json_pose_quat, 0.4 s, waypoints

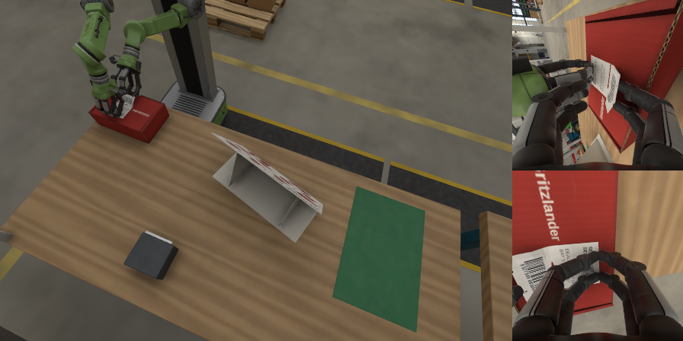R 658 113 899, 22 0 -98, 97 -5 22, 0, tips 18 -4 144, 18 6 147, -18 7 146, -18 -4 145. L 564 114 926, 85 12 -51, -52 1 -86, 43, tips 18 35 146, 18 -23 145, -18 -24 145, -18 33 146. Base. Camera 1092 861 1716, -44 -12 -89, -35 94 4
{"right": {"position": [0.658, 0.113, 0.899], "rotation": [0.077, 0.719, 0.687, 0.078], "gripper": 0.000, "thumb": [0.018, -0.004, 0.144], "index": [0.018, 0.006, 0.147], "middle": [-0.018, 0.007, 0.146], "ring": [-0.018, -0.004, 0.145]}, "left": {"position": [0.564, 0.114, 0.926], "rotation": [0.387, -0.633, 0.595, -0.308], "gripper": 0.043, "thumb": [0.018, 0.035, 0.146], "index": [0.018, -0.023, 0.145], "middle": [-0.018, -0.024, 0.145], "ring": [-0.018, 0.033, 0.146]}, "base": [0.000, 0.000, 0.000]}

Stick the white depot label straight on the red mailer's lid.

{"right": {"position": [0.656, 0.112, 0.890], "rotation": [0.077, 0.719, 0.687, 0.075], "thumb": [0.018, 0.006, 0.140], "index": [0.018, -0.015, 0.136], "middle": [-0.018, -0.014, 0.136], "ring": [-0.018, 0.014, 0.136]}, "left": {"position": [0.561, 0.115, 0.928], "rotation": [0.388, -0.633, 0.595, -0.309], "gripper": 0.004, "thumb": [0.019, 0.017, 0.144], "index": [0.018, -0.004, 0.142], "middle": [-0.018, -0.004, 0.142], "ring": [-0.018, 0.011, 0.143]}}
